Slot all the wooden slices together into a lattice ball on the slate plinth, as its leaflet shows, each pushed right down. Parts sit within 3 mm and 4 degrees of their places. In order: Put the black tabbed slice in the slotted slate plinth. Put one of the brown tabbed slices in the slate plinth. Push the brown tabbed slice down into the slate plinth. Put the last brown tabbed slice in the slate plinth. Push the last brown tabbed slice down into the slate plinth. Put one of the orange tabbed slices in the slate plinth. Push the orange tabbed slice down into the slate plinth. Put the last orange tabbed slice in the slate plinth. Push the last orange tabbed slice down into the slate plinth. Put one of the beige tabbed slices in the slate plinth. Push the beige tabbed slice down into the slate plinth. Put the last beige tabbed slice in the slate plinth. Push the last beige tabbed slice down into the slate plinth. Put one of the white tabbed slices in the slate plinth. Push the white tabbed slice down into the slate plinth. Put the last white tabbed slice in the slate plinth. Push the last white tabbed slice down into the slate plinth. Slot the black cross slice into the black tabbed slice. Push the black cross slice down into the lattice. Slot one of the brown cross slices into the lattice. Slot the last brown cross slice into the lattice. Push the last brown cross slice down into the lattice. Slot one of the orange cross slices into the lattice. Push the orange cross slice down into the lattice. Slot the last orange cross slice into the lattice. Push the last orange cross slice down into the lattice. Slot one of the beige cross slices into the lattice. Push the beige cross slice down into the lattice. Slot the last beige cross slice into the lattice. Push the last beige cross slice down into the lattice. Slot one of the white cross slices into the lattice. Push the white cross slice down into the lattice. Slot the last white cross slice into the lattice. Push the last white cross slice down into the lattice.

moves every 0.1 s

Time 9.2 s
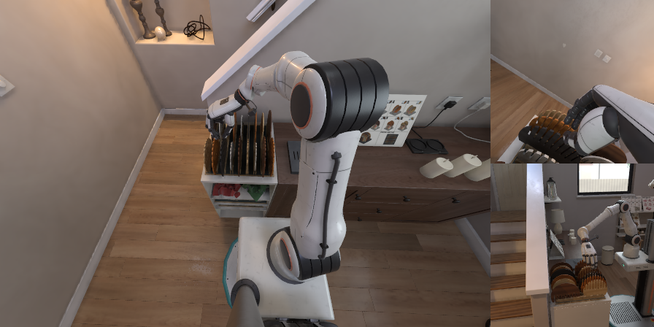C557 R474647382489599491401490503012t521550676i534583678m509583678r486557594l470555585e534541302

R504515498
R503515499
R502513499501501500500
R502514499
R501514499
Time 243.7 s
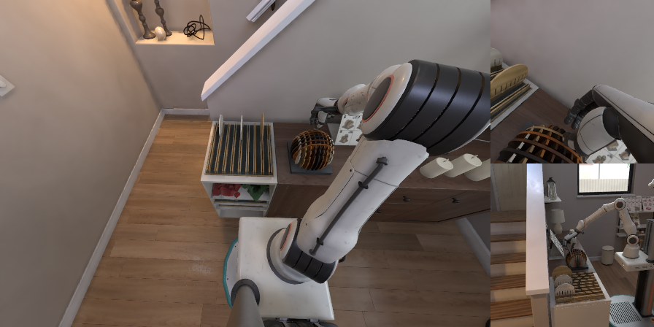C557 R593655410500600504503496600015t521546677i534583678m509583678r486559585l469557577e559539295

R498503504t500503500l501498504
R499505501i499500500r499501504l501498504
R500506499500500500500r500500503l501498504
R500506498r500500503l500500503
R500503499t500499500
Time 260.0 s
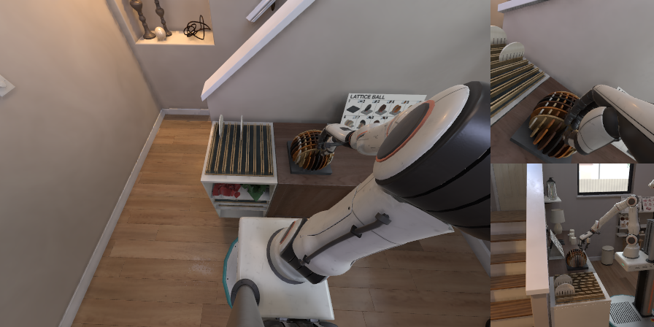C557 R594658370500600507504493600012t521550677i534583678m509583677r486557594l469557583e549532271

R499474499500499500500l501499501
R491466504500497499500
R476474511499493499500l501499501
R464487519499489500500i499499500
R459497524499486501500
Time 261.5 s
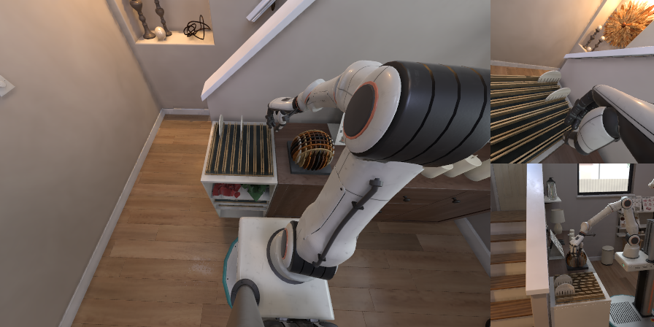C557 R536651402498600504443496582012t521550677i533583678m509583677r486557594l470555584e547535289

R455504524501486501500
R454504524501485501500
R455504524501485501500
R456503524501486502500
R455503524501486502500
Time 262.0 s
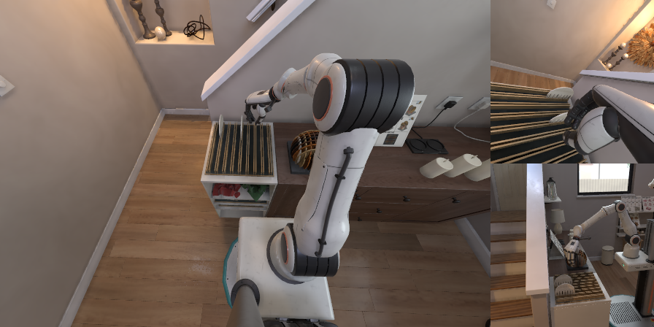C557 R511654415497600503422496563012t521550677i533583678m509583677r486557594l470555584e543542306

R455504524501486501500
R456504524501486501500
R455504525501486501500
R456504524501486502500
R456504523501485502500
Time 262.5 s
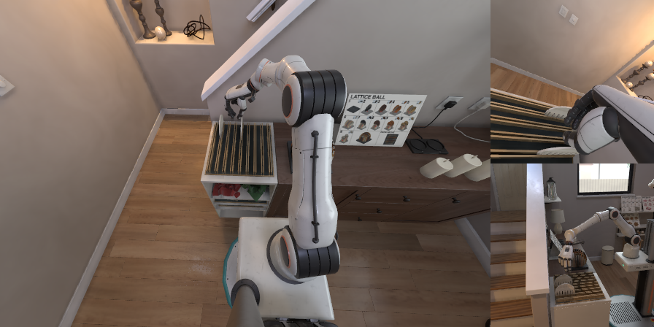C557 R489656427497600501409497542012t521550677i533583678m509583677r486557594l470555584e535556324

R459505522501485501500
R465507519501485501500
R470507516501485501500
R478507512500487501500
R483507509500489501500
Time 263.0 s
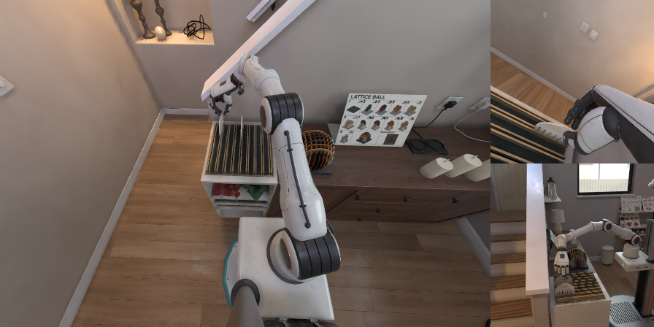C557 R469659438497600500401497514012t521550677i533583678m509583677r486557594l470555584e526581340

R488506507501491501500
R493503503501494501500
R498501500500498501500
hold
hold
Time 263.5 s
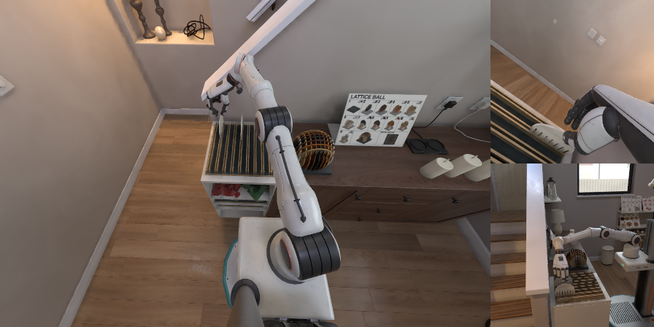C557 R464662441496600500400496503012t521550677i533583678m509583677r486557594l470555584e524593345

hold
hold
R502498498
hold
R502498498
hold
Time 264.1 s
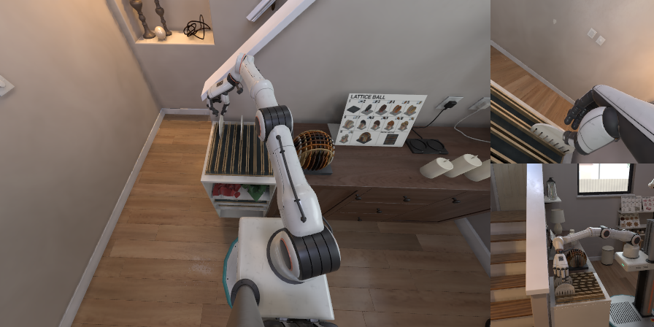C557 R465662441496600500400496503012t521550677i533583678m509583677r486557594l470555584e524592345

hold
hold
R501505498
R501512498
R501515499
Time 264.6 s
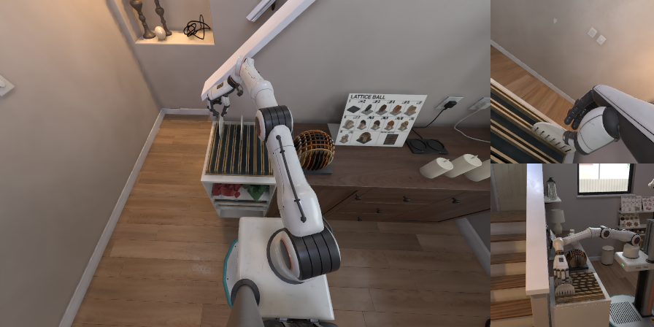C557 R465665440496600500400496503012t521550677i533583678m509583677r486557594l470555584e524592345

R501514499
R502513498
R502512498
R501507499
hold
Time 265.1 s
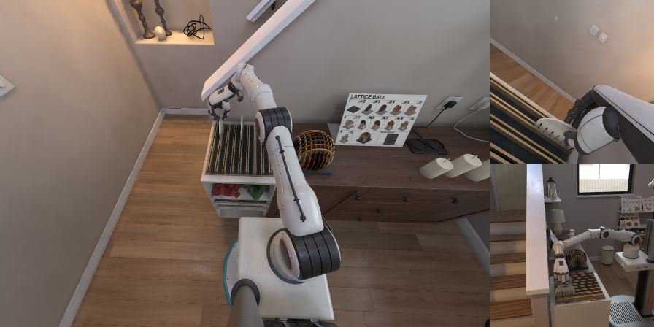C557 R465672440496600500400496503012t521550677i533583678m509583677r486557594l470555584e524594345

hold
hold
Rt500503500i500496500m500498501
Rt500505500i500494500m500496501
Rt500505500i500493499m500495500
Rt500505500i500493499m500494499
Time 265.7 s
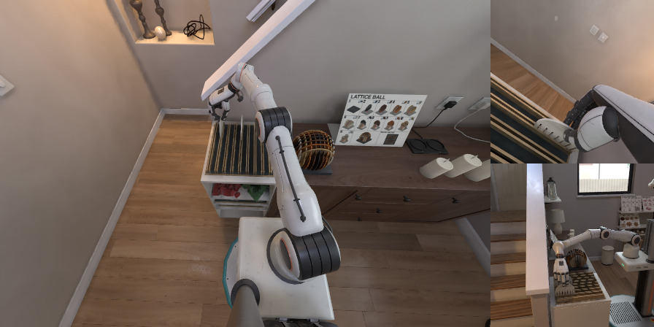C557 R465672440496600500400496503003t521554677i534578678m509579678r486557594l470555584e524594345

R501497499t500500499i500499500m500494500
R501489499t500502499i500499499m500500499
R501480499t501508498i499497499m500499499r500500498l500500499
R501471498t501513496i499494498m499497497r500500496l500500496
R502466498t501515495i498493497m499494497r500500496l501501496
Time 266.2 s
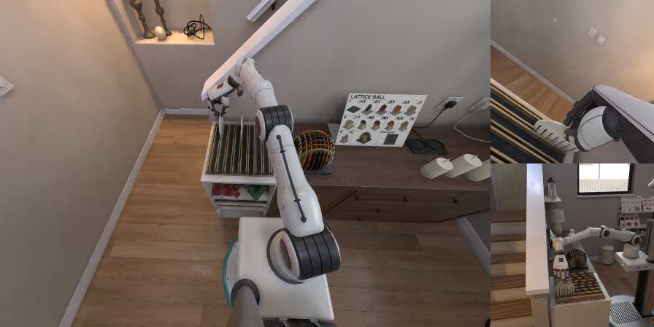C557 R465662440496600500400496503001t521555676i534577678m509578678r486557591l470556582e524592344

R503458498500501500500t501513496i498492497r500500496l501501496
R507452497500502500500m500493497r500500496l501501496
R517454494500506500500r500501496
R528460492500510500500t502513496r500501496l500501497
R538468490499512500500r500501496l500501497
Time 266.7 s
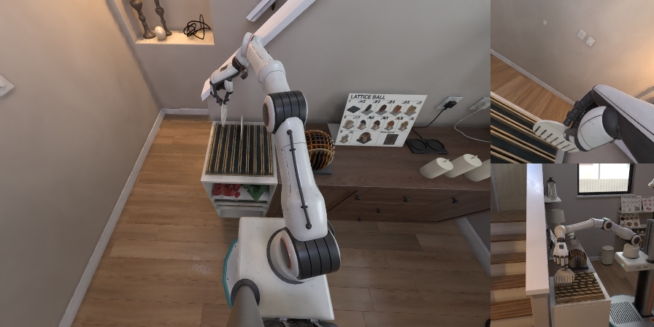C557 R474640439496600501401496514000t521556676i533577678m509577678r486557585l470557576e528576338

R543473490499514500500
R547474489500516500500r500501496l500501497
R547473488500516500500
R548476487500516499500
R549480488499516499500r499502499l500501499
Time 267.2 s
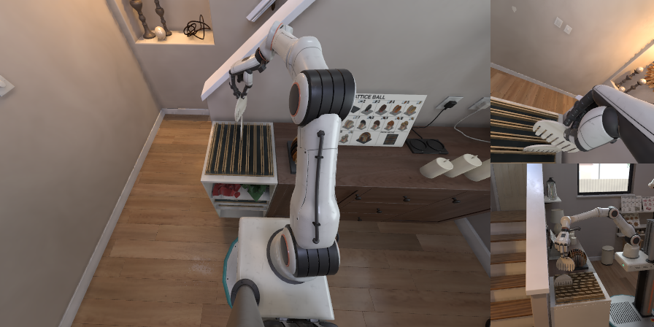C557 R496628434495600502409495540000t521556676i533577678m509577678r486558581l469559573e539554321

R551484488499516499500
R551489488500517499500
R551494487500517499500r500502499
R551497487499517499500
R552498487499518499500
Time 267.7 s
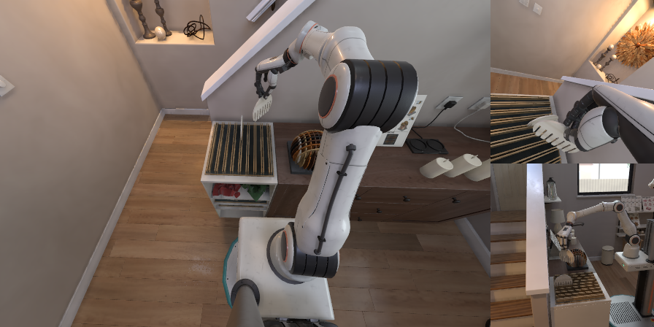C557 R527624427496600503429495571000t521556676i533577678m509577678r486561579l469560572e546542306

R552499487500518499500
R552499487500517499500
R552499488499517499500
R551499488499517499500
R552499488500518498500
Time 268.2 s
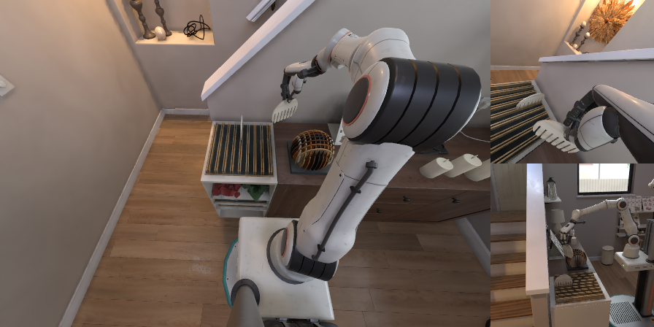C557 R555624420497600504457495590000t521556676i533577678m509577678r486561579l469560572e551537294

R551499487500518498500
R550499487499517499500
R552499488499517499500
R552499488500517498500
R552499487500518498500
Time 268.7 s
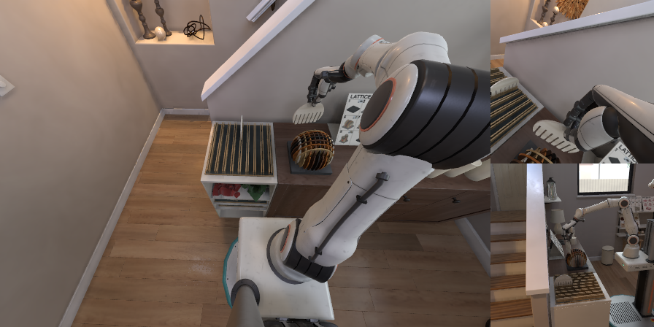C557 R584624414498600505489495599000t521556676i533577678m509577678r486561579l469560572e553535288

R549499488499517499500
R534499492499512499500
R513499497
hold
hold
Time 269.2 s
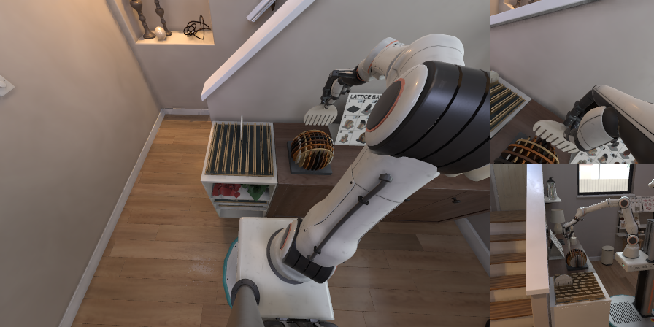C557 R595624411499600504504496600000t521556676i533577678m509577678r486561579l469560572e555535287

hold
R500499499500500499500
R500501499
R499506500
R499511500501501500500
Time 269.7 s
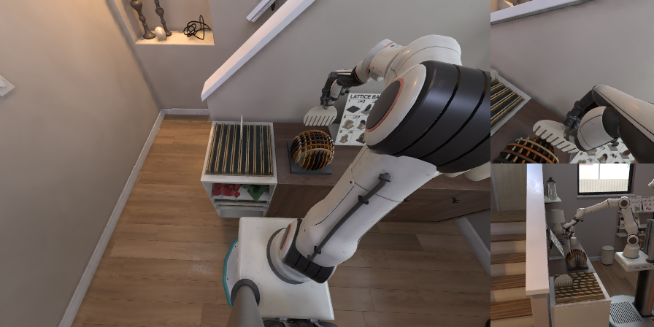C557 R595625412500600504504496600000t521556676i533577678m509577678r486561579l469560572e555535287

R500513500
R500513499501501500500
R500513500
R500512500501500500500
R500514499501500500500
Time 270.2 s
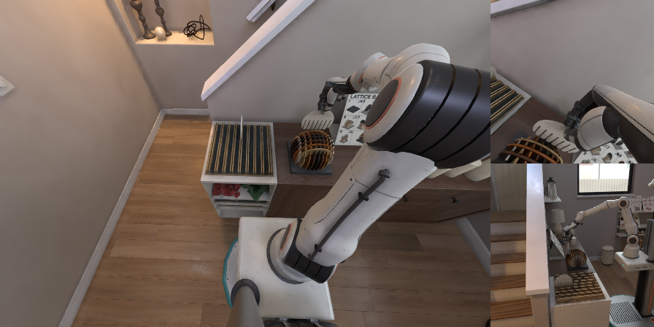C557 R595633412500600505505495600000t521556676i533577678m509577678r486561579l469560572e556536289

R500515499
R499515499
R499515499
R500515499
R500515499
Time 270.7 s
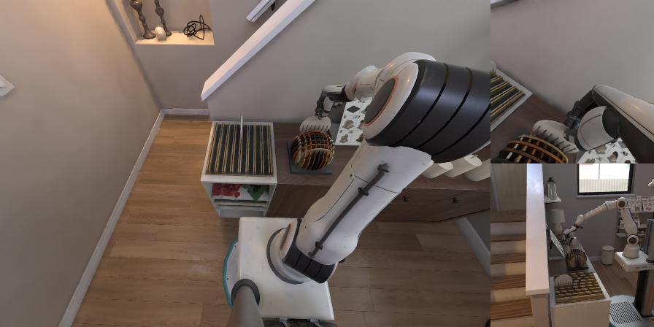C557 R595641412500600505505495600000t521556676i533577678m509577678r486561579l469560572e557537291

R500515499
R500513499
R500506499
hold
hold
hold
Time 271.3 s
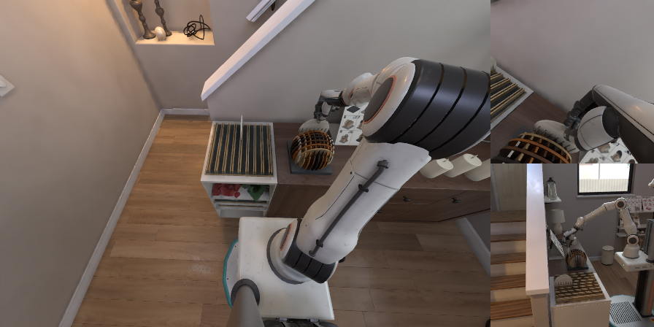C557 R595647412500600506505495600000t521556676i533577678m509577678r486561579l469560572e558538293

hold
R499499499
hold
R499499499
R499499499
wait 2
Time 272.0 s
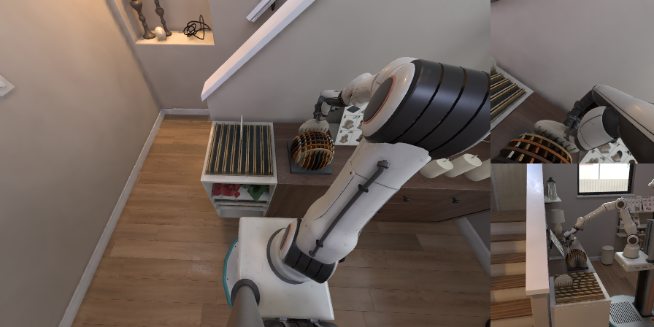C557 R595647412500600506505494600000t521556676i533577678m509577678r486561579l469560572e558538293

R500506499500500501500
R500514498
R500519498
R499520499
R499518499
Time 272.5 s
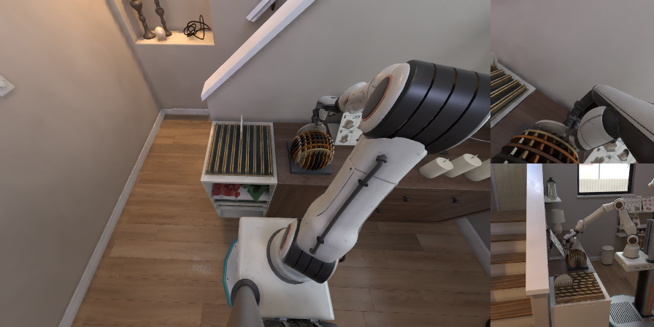C557 R595656412499600505505495600000t521556676i533577678m509577678r486561579l469560572e560540296

R499513499
R500506499
hold
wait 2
Rt501506498i499496498m500497498
Rt500501500i500499500m500499500
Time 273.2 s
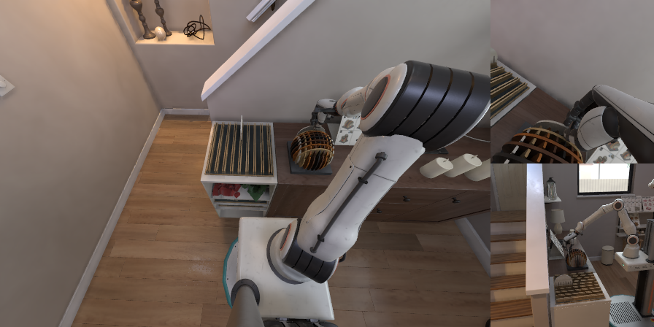C557 R595659412499600505505495600001t521555676i533577678m509577678r486561579l469560572e560540298

Rt500499500i500501500m500501500
Rt500498500i500502500m500502500
Rt500498500i500502500m500502500
Rt500497500i500503500m500503500
Rt500494500i500505500m500504500r500497504l501497503
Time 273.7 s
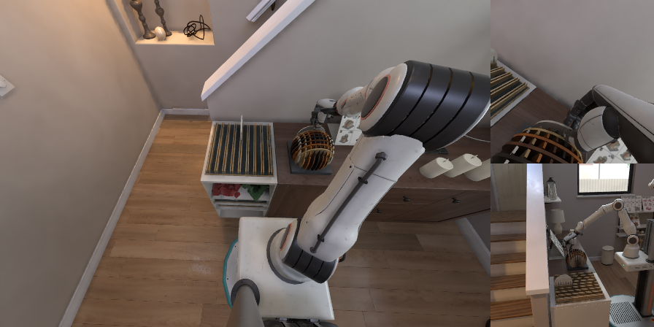C557 R595658412499600505505495600005t521554676i534580678m509581678r486561580l469559572e560540298

Rt500493501r500496505l500498504
Rt500492501i500502500r500497509l501497508
Rt500493501r500499506l500500505
Rt500492501l501500503
Rr500500503l501500502
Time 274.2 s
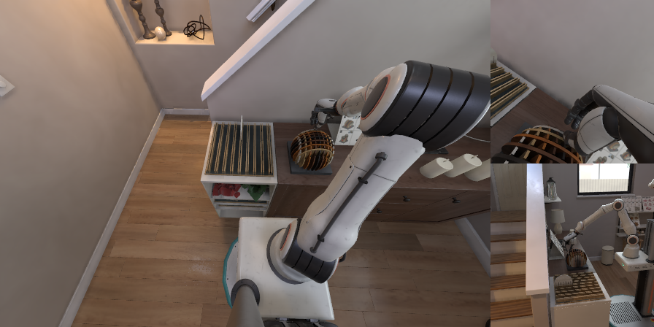C557 R595658412499600506505495600011t521551675i533583678m509584678r486557589l469557580e560540298

Rt500492502r500500503l501500502
Rr500500503l500500502
Rt500492502r500500503l500500503
R498500500t500492502
R495499505499499500500
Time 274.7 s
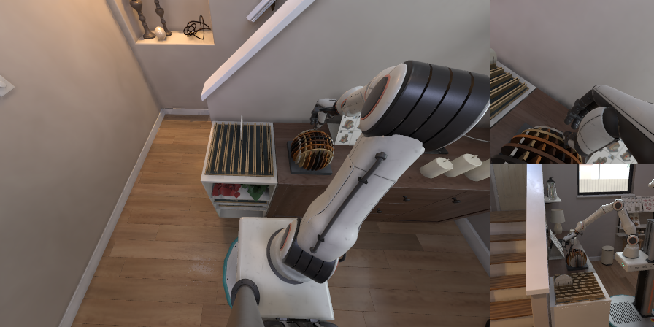C557 R594658413499600505505495600014t521548676i533583678m509584678r486557593l469556584e560540298

R494500508t500492503l501499501
R495501508499499499500t500495502
R497502505t500499501
R498504502t500502500
R499505500t500506499
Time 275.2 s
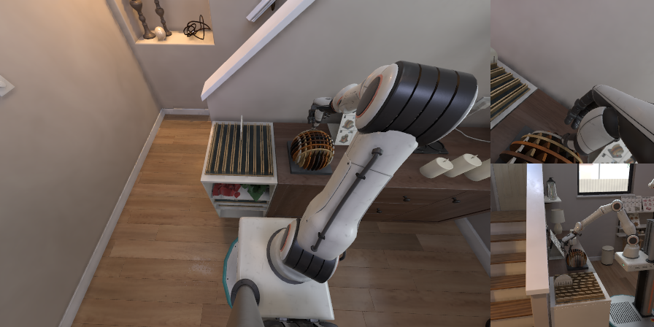C557 R593660416500600504504496600019t521544678i533583678m509584678r486557594l470555585e560542301

R499505499t500506498
R500505499
R500506499
R500504499
hold
hold
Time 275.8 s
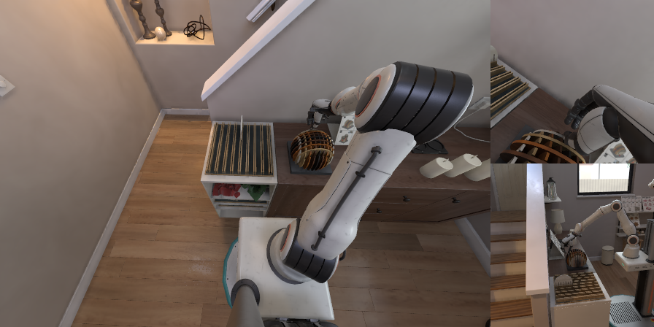C557 R593662417500600504504496600013t521549676i533583678m509584678r486557594l470555585e561543303

R500484499
R498466499500499500500
R493456501501496500500
R485463502500493500500
R474479506499488501500
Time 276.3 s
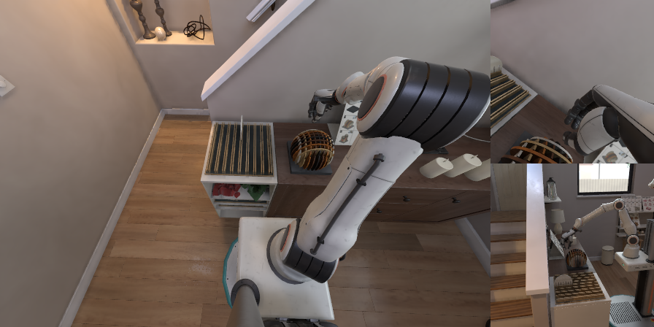C557 R589647417500600505498495600013t521549676i533583678m509584678r486557594l470555585e558539297

R464495508499484501500
R460504510499482501500
R460505509499482502500
R460504509500482502500
R460505509500482502500
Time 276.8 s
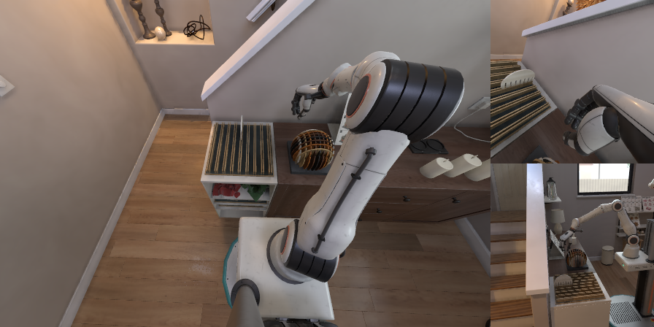C557 R569648422498600502466498594013t521549676i533583678m509584678r486557594l470555585e556542303

R460505509500482502500
R461505509499482502500
R460505509499482502500
R459505510500482502500
R460505509500482502500
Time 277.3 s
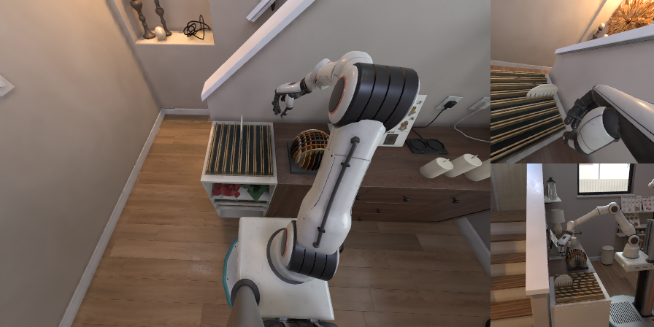C557 R549651427496600499439498579013t521549676i533583678m509584678r486557594l470555585e554548313

R460505509500482502500
R460505509499482502500
R460505509499482502500
R461505509500483502500
R461505509500483502500
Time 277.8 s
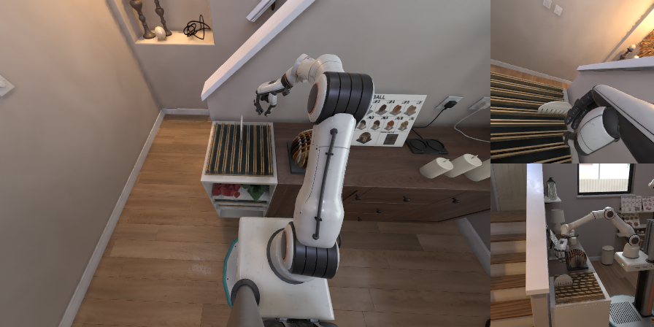C557 R524654432495600496414498551013t521549676i533583678m509584678r486557594l470555585e549558326

R461505509499483502500
R461506509499483502500
R464507508500483502500
R467508507500482502500
R472509506499484501500
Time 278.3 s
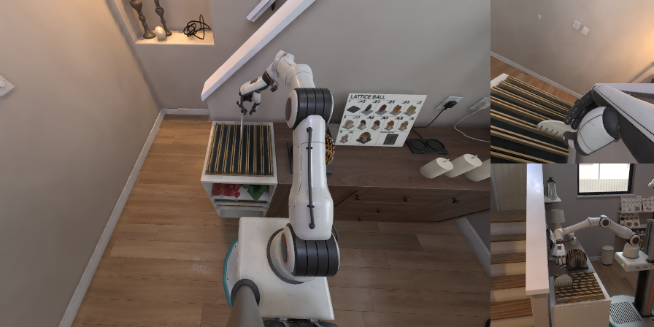C557 R506657437495600493403497523013t521549676i533583678m509584678r486557594l470555585e542576339

R475510505499485501500
R483507503500490501500
R493503500500496501500
hold
R502499499
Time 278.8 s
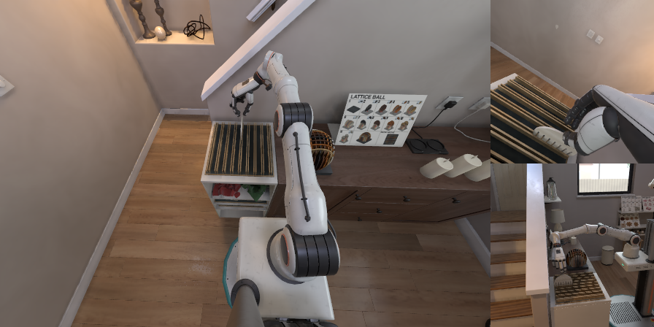C557 R497661439496600491400496504013t521549676i533583678m509584678r486557594l470555585e539590346

hold
hold
hold
hold
R502499498
hold
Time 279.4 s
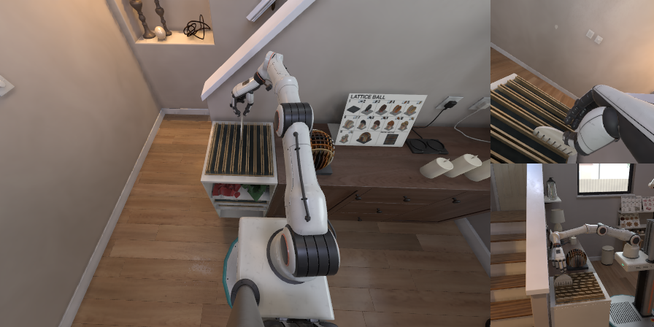C557 R497661439496600491400496504013t521549676i533583678m509584678r486557594l470555585e539590346

hold
R501500499
R501506500
R502512501
R502516500
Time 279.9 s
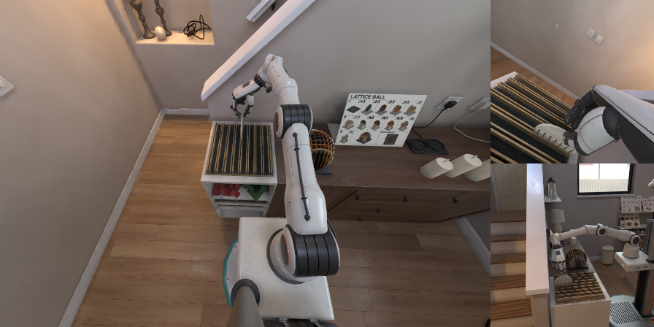C557 R497665440496600491400496504013t521549676i533583678m509584678r486557594l470555585e539592346

R501515500
R500515499
R501515499
R501508498
hold
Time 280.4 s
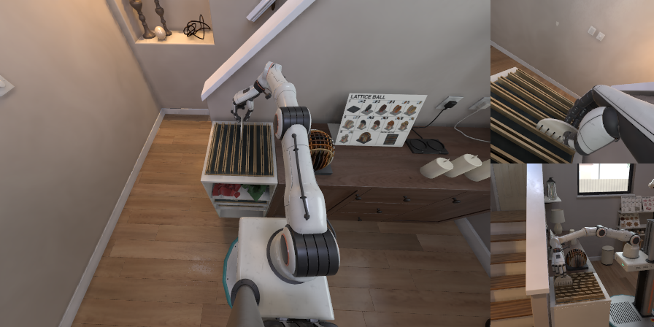C557 R497672439495599491400496504013t521549676i533583678m509584678r486557594l470555585e539594347

hold
hold
Rt500502500i500496500m500497500
Rt500504500i500494500m500495500
Ri500494500m500495500
Rt500504500i500494500m500495500
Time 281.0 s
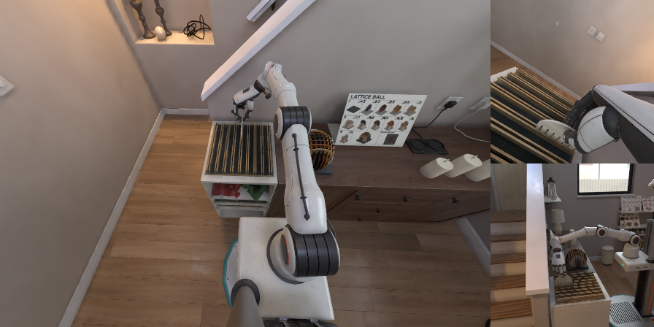C557 R497672440496600491400496504006t521552676i534579679m509580678r486557594l470555585e539594347

Rt500504500i500498499m500495500
R501499499t500504500i500499499m500499500
Rt500503499i499496499m499498499
Rt501507497i499493498m499496497r500501497l500501497
Rt501512495i498490497m499493496r500500496l501500496
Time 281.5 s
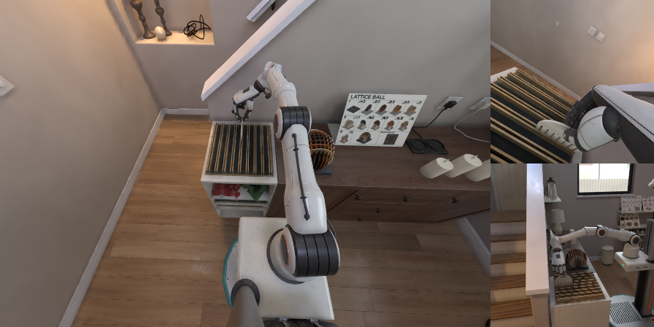C557 R497672440495600491400496504001t521554677i534577679m509577678r486557593l470556584e539594347

Rr500500496l501501496
R501497499t501512496i498492497r500500496l501501496
R501489499r500500496
R501479499r500501496l500501497
R501469499r500501496l500501497
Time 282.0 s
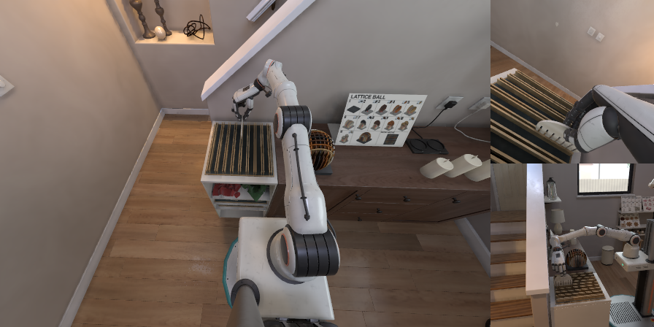C557 R497668440496600492400496504000t521554676i534576678m509576677r486557586l470557578e539593347

R501465498
R503458496r499501496l500501497
R506451494500502500500
R512460490499506500500r499501497l500501497
R519473486499508500500
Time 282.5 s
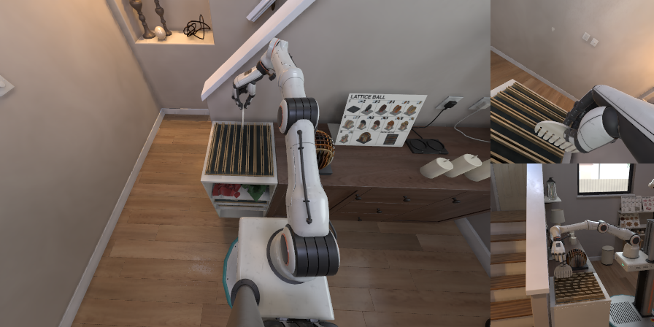C557 R500646438495600492400496509000t521555676i534575678m509576677r486559581l469559574e540582342

R522481483500509500500r500502498
R526481480500512500500
R531482476500514500500
R536483473500516500500
R538483471499517500500
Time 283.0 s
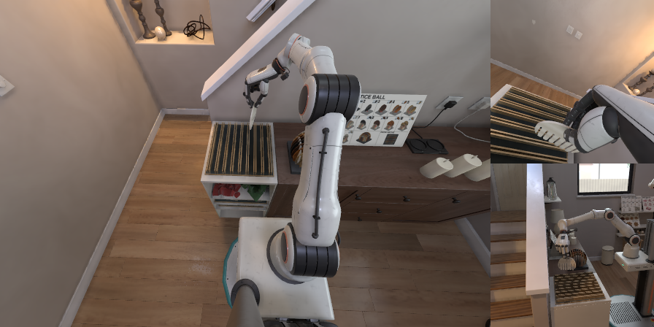C557 R515637427493600494405495532000t521555676i534575678m509576677r486560580l469559572e547556324

R541482470499518500500
R540483470500518500500
R541483469500518499500
R540483470499517499500
R540483470499518499500
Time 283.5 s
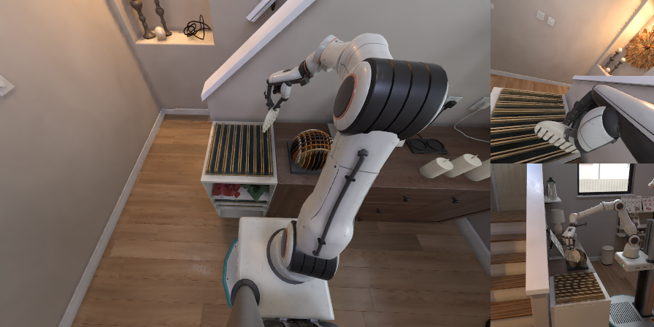C557 R535629413491600497421495561000t521555676i534575678m509576677r486560580l469559572e551539299

R540485470499518499500
R540488469499518499500
R540491470499518499500
R540493470499518499500
R540496470499518499500
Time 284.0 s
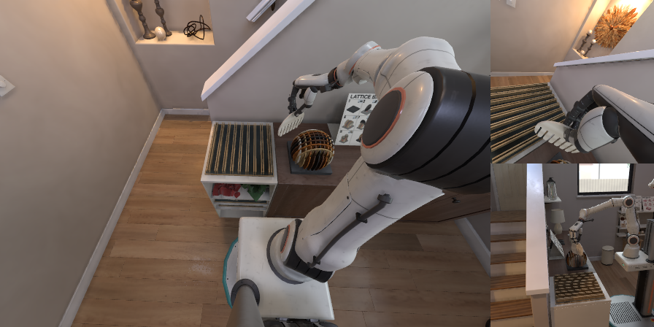C557 R559623395489599500450494587000t521555676i534575678m509576677r486560580l469559572e549533278

R540498470499518499500
R541499470498518499500
R541499470498518499500
R540499470499518499500
R539499470499518498500
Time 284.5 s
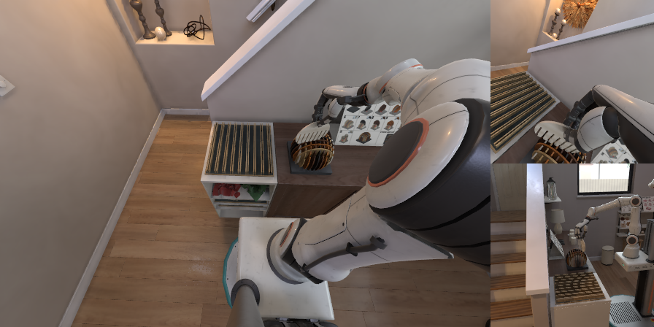C557 R581623379489599504484494598000t521555676i534575678m509576677r486560580l469559572e543531264

R540499470498518498500
R532499477498514499500
R517499489
R505499498499501499500
R500499501
